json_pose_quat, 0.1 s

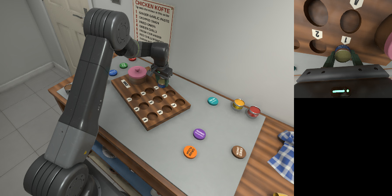R 723 107 59, 17 0 -98, 2 100 0, 49. Base. Camera 79 -293 701, 55 44 -71, 63 -78 0
{"arm": {"position": [0.723, 0.107, 0.059], "rotation": [0.088, 0.008, 0.996, -0.001], "gripper": 0.049}, "base": [0.000, 0.000, 0.000]}

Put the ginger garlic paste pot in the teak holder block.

{"arm": {"position": [0.722, 0.107, 0.059], "gripper": 0.063}}
